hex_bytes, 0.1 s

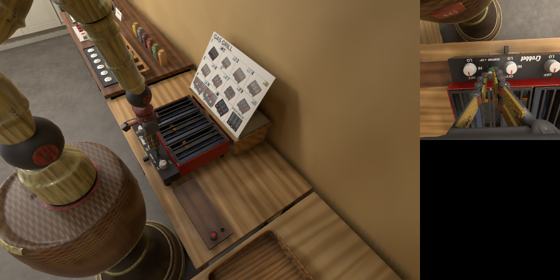R -233 787 599, 1 100 1, -54 0 84, 11. Base. Camera 946, 0 78 62, 100 0 0

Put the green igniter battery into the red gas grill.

7F6802871800800800FFF800800800
